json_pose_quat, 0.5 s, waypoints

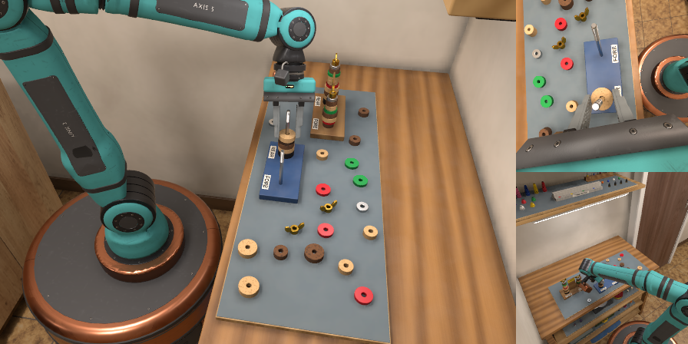R 476 41 93, 4 -42 -90, -100 -9 0, 37. Camera 496 -712 712, -8 70 -71, 99 12 0
{"arm": {"position": [0.476, 0.041, 0.093], "rotation": [0.147, 0.720, -0.659, 0.161], "gripper": 0.037}}

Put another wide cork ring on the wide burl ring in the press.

{"arm": {"position": [0.476, 0.041, 0.086], "gripper": 0.048}}
